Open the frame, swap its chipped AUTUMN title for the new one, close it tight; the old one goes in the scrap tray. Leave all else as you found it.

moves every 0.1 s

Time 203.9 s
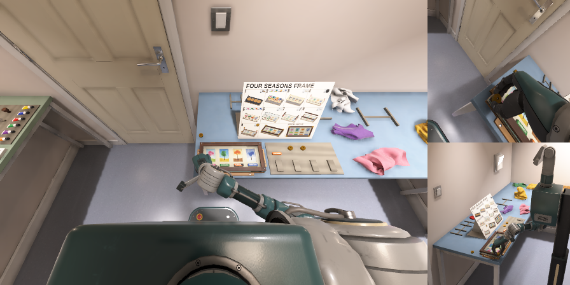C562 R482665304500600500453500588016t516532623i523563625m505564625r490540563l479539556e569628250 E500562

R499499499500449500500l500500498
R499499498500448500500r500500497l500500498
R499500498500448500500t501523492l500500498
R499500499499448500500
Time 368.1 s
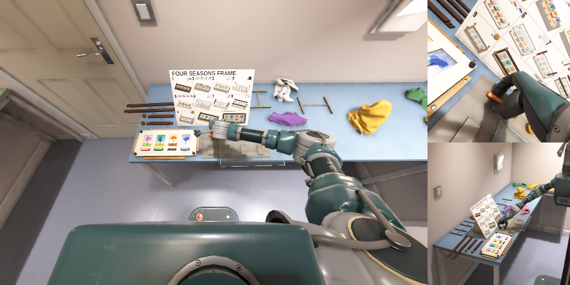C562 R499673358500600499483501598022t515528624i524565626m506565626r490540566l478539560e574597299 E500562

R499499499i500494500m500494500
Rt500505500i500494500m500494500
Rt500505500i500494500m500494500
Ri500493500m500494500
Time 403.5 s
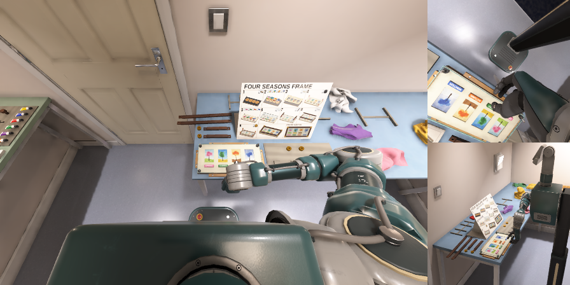C562 R520657296500570571500571430017t515531624i524563625m506563626r490540564l478540558e595593284 E500562

R499499501499501500500t500496500i500504500m500504500r500500502
R498496505497505501500t500493500i500507500m500507500l500499501
R497491512493510502500i500506500
R497486520489517502500
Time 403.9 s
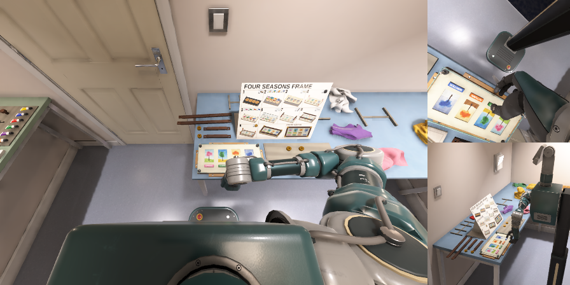C562 R520655298504574567493567426028t514525624i524569625m506569626r490540566l479539560e595592286 E500562

R496482528486522503500
R495480531484525504500
R495481531484527506500
R494486527487528507500
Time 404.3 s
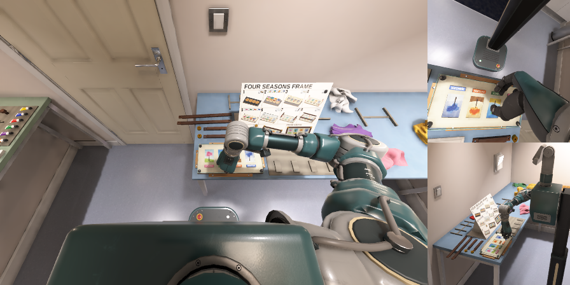C562 R519647310520588543460548421031t514524624i524570625m506570626r490540566l479539560e594588291 E500562

R494492523491529508500
R494497519495530508500
R494499517496531508500
R494500517497531509500e506501492
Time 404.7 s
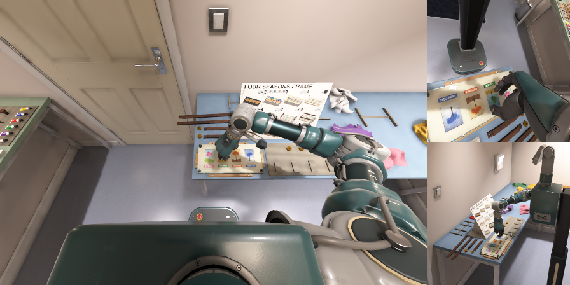C562 R517645318524594525428535440031t514524624i524570625m506570626r490540566l479539560e594589289 E500562

R494501517497531509500
R494502517497531508500
R493502517497531508500
R493502517498531509500
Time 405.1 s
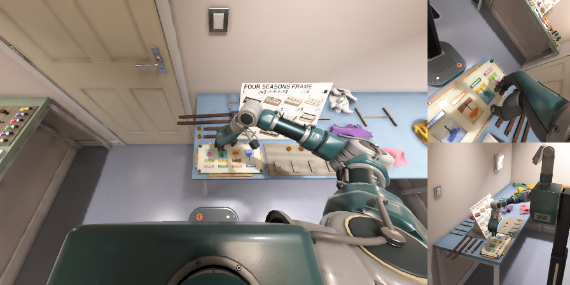C562 R514646326519598507403520485031t514524624i524570625m506570626r490540566l479539560e596590286 E500562

R494503517498531509500
R495503517498531508500
R494504517499532506500
R493505518501532504500
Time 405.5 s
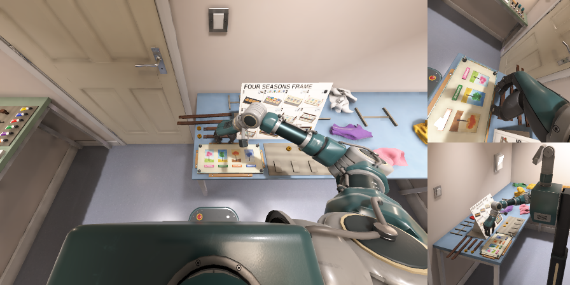C562 R512648333510599498404510525031t514524624i524570625m506570626r490540566l479539560e596594282 E500562

R492506519502532503500
R492507518502533502500
R492508518503533501500
R492508518503532501500
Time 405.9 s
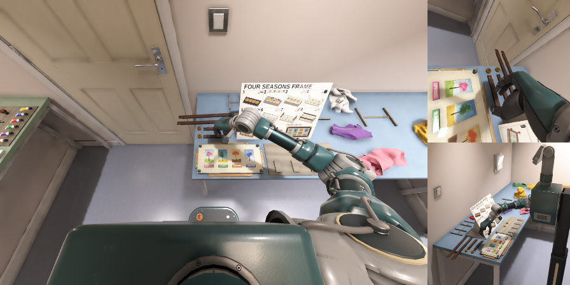C562 R509651341504600496427506568031t514524624i524570625m506570626r490540566l479539560e591602280 E500562

R492508519503532501500
R493508519503533501500e473522501
R493508518502533501500
R494508516502531501500
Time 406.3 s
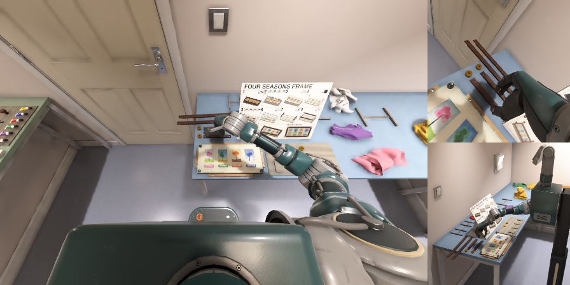C562 R506655351501600498474502597031t514524624i524570625m506570626r490540566l479539560e580611280 E500562

R494511512502526500500
R496517509501516500500
R497521506501508499500
R498520502501503499500
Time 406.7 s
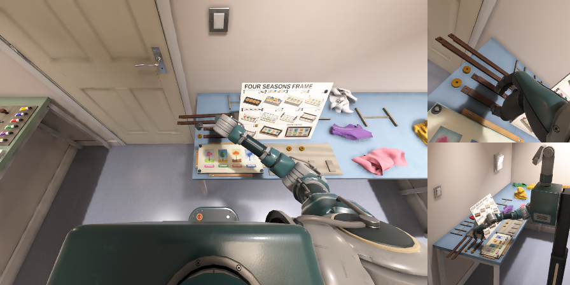C562 R505662356500600500501500600031t514524624i524570625m506570626r490540566l479539560e570617279 E500562

R498515499
R499508499
hold
R499500499
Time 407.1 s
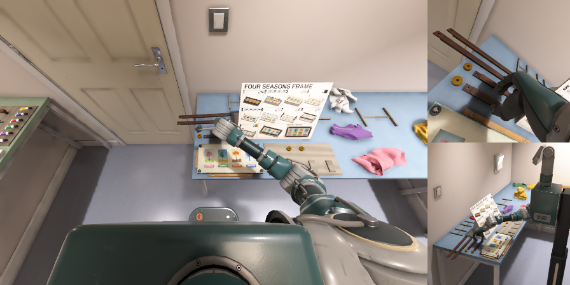C562 R505667356500600500501500600031t514524624i524570625m506570626r490540566l479539560e569618278 E500562

hold
hold
R497506499500498500500
R495512500500497500500
R495513500
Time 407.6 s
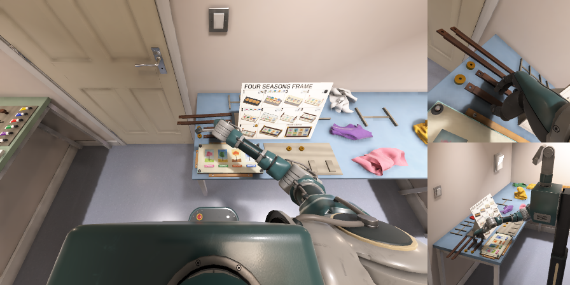C562 R504670356500600500498500600031t514524624i524570625m506570626r490540566l479539560e568618278 E500562

R496511499500499500500
R498510499
R499509499e500499500
R499505499
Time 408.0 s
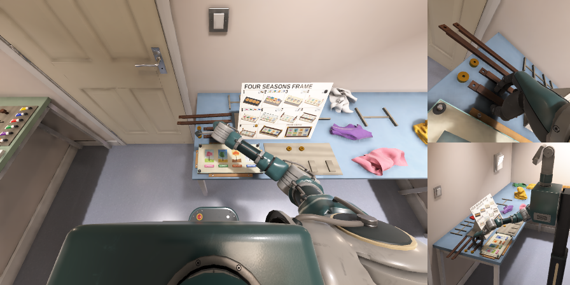C562 R503674356500600500498500600031t514524624i524570625m506570626r490540566l479539560e567619277 E500562

R500502499
hold
hold
Rt500504500i500497500m500496500
R499501499t500506500i500495500m500494500
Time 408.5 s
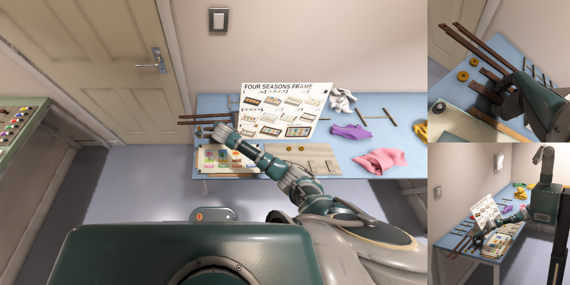C562 R503675356500600500498500600028t515525625i524568625m506568626r490540566l479539560e567619277 E500562

Ri500495500
Rt501506500i500495500m500494500
Rt501506500i500495500m500494500
Ri500495500m500494500
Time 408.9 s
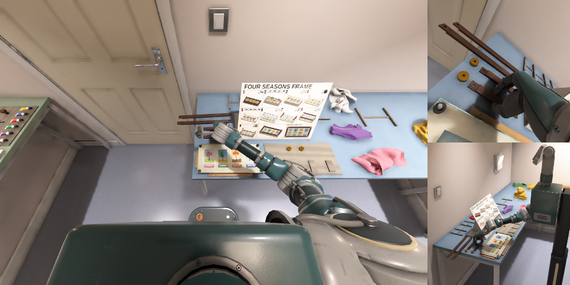C562 R503675356500600500498500600018t515529625i524562626m506561626r490540566l479539560e567619278 E500562

Rt500502499i500495500m500499499
R500500500t501506499i500499500m500497499
R500496499t501512497i499497499m500495498r500500499l500500499
R500489499t502517495i499495498m500493497r500500497l501500497
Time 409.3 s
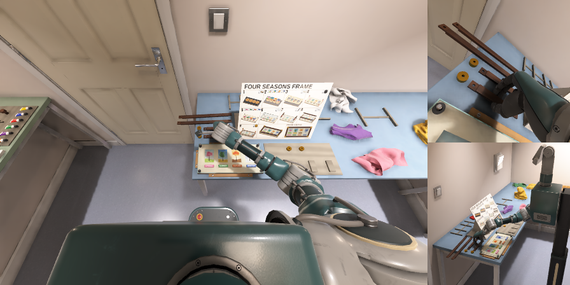C562 R503673356500600500498500600016t515530625i524561626m506561626r490540565l478539559e568619277 E500562

R499480499t501517495i499492497m499491496
R498474499r500500497l501501497
R497469496500499500500r500500497l501501497
R495468492500496500500
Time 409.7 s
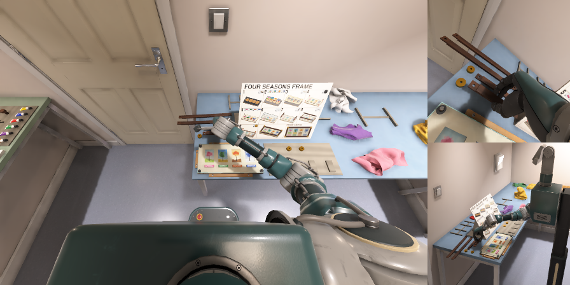C562 R503662355500600500497500600015t515531625i524561625m506560626r490540561l479540555e569617279 E500562

R491476485500484499500r500500497l500500498e516489505
R487488479500472499500e523486504
R484495474500465500500r500501497l500500498
R481499470500462500500
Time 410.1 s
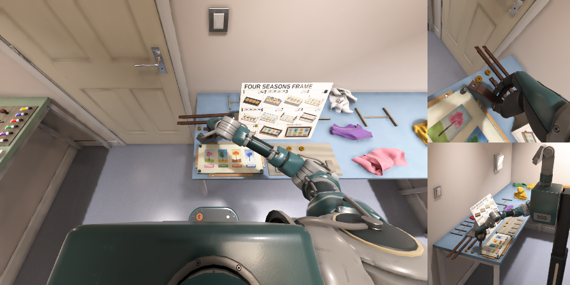C562 R497657346500600500456500590015t515531625i524561625m506560626r490540558l479540553e577612280 E500562

R480500469500461500500
R480500469500461500500r500501498l500501499
R481500469500462500500
R481501469499462500500
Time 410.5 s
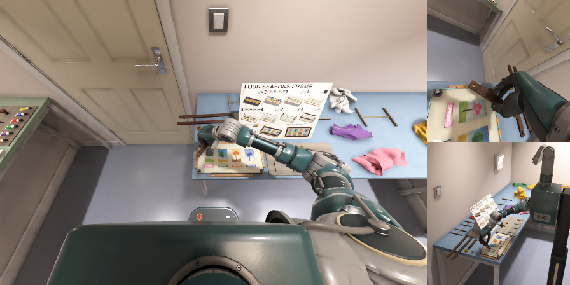C562 R489657333501600501414500551015t515531625i524561625m506560626r490541556l478541552e583606284 E500562

R481501470499462500500r499501499l500501499
R482500472500464500500
R485501477500471501500
R489503484499479500500
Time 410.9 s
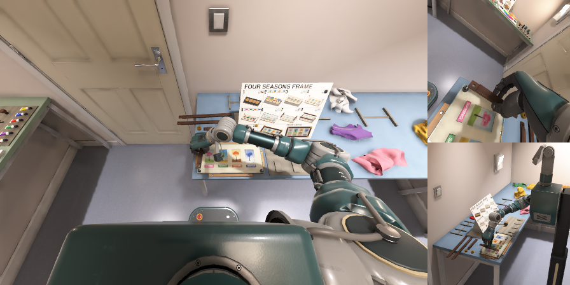C562 R482657322500600501400500506015t515531625i524561625m506560626r490542556l478542551e582601291 E500562

R494508491499488500500
R496511496
R498509497
R499504498
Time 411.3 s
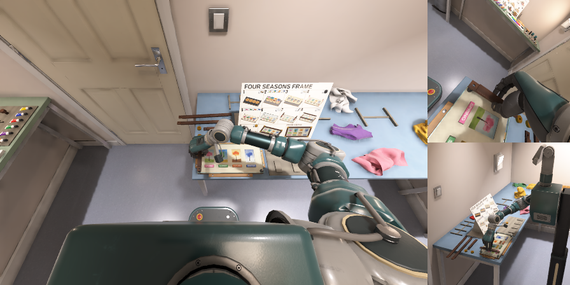C562 R481661321500600500400500499015t515531625i524561625m506560626r490542556l478542551e579602292 E500562

hold
hold
hold
R497501499502500500500
R496503498504499500500
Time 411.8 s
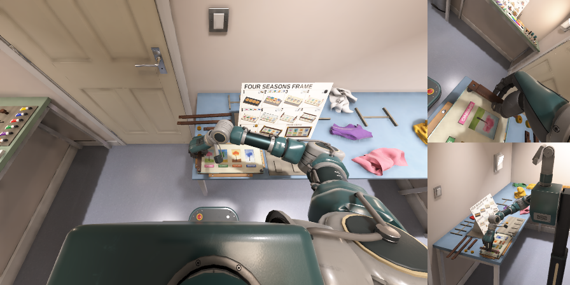C562 R481661321500600502400500499015t515531625i524561625m506560626r490542556l478542551e579602291 E500562

R497503498
R499502499
R499502499
R499502499
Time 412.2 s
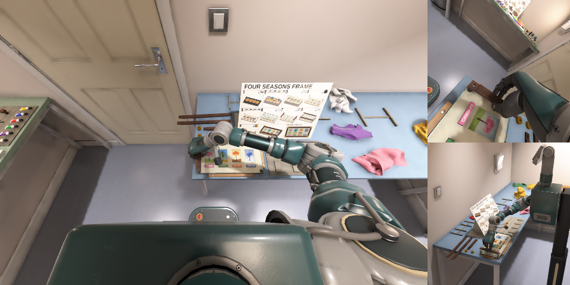C562 R480662320500600503400500498015t515531625i524561625m506560626r490542556l478542551e579603291 E500562

R500502499
R501502499
R501501499
hold
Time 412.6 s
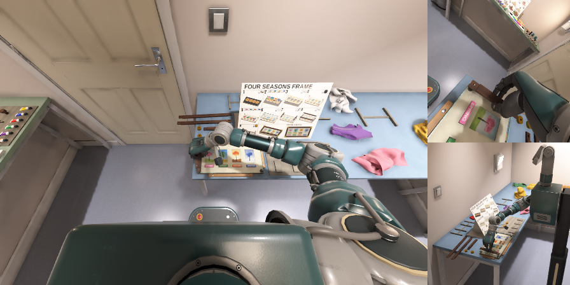C562 R481663320500600503400500498015t515531625i524561625m506560626r490542556l478542551e579603291 E500562

R499500499
R497501499
R496501499
R496501499
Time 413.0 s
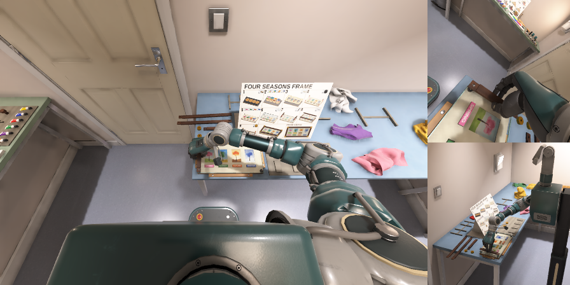C562 R480663320500600503400500498015t515531625i524561625m506560626r490542556l478542551e579603291 E500562

R498501499
R499501499
R499502499
R500502499
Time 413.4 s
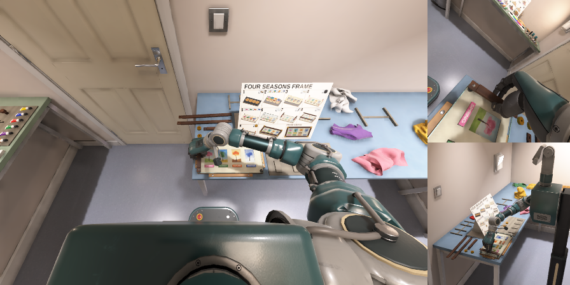C562 R480664320500600503400500498015t514531625i524561625m506560626r490542556l478542551e578603291 E500562

R500501499
hold
R499500499
hold
R499500499
R499502499
R499504499
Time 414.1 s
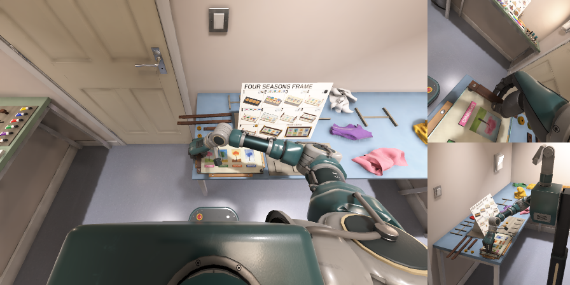C562 R480665320500600503400500498015t514531625i524561625m506560626r490542556l478542551e578603290 E500562

R499505499
R499504499
R499503499
R499503499
